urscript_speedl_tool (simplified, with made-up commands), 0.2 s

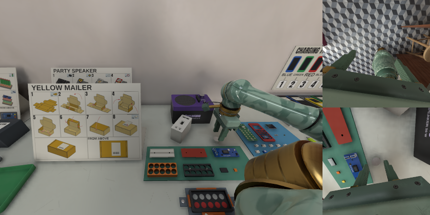R 255 391 371, -1 100 1, -3 -1 100, 42. L -424 301 -339, 0 100 1, 20 -1 98, 110. Base. Head -44 34. Camera 1259, 0 56 83, 100 0 0

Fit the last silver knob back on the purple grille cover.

right: speedl(in_tool([0.000, 0.000, 0.003, 0.00, 0.00, 0.00]), a=5)
right: rq_move(158)
left: speedl(in_tool([0.000, 0.000, 0.000, 0.00, 0.00, 0.00]), a=5)
left: rq_move(0)
set_base([0.000, 0.000, 0.00])
set_head([0.00, 0.00])
